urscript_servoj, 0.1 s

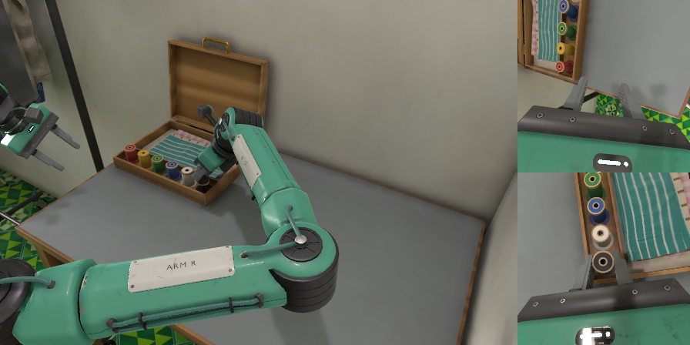R joints 101 66 -97 104 -60 65 -46, 582 -284 73, 12 57 -81, 98 -21 0, 29. L joints 118 30 -95 128 -93 67 -3, 455 -4 142, 40 -33 -86, -86 18 -47, 51. Torso joints 456. Base. Camera -118 -672 676, 75 26 -61, 33 -95 0
servoj([1.7688, 1.1577, -1.6968, 1.8081, -1.0513, 1.1414, -0.8037]) # right
rq_move(187) # right
servoj([2.0512, 0.5306, -1.6552, 2.2401, -1.6299, 1.1612, -0.0447]) # left
rq_move(137) # left
set_torso([0.456])
set_base([0.000, 0.000, 0.0000])

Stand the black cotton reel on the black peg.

servoj([1.7521, 1.1598, -1.7002, 1.8111, -1.0598, 1.1254, -0.8112]) # right
rq_move(195) # right
set_base([0.000, 0.000, 0.0006])
